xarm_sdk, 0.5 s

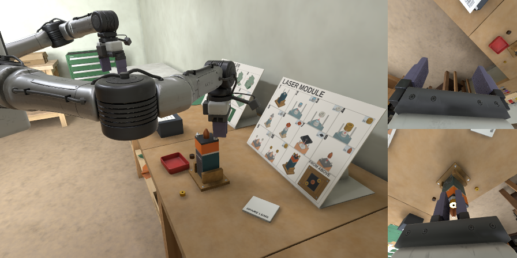R 446 -574 178, 0 0 -100, -91 -42 0, 16. L 441 -81 330, 0 0 -100, 0 -100 0, 94. Base. Camera -128 -963 495, 69 60 -40, 63 -77 -6
right.set_servo_cartesian([446.4, -573.8, 178.1, -179.8, 0.1, -64.9])
right.set_gripper_position(145)
left.set_servo_cartesian([441.2, -80.6, 330.4, 180.0, 0.0, 0.0])
left.set_gripper_position(850)
base.move(0.0, 0.0, 0.0)

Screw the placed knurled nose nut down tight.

right.set_servo_cartesian([431.3, -571.8, 178.0, -179.7, -0.1, -127.6])
right.set_gripper_position(94)
left.set_servo_cartesian([441.3, -80.4, 330.4, 180.0, 0.0, 0.0])
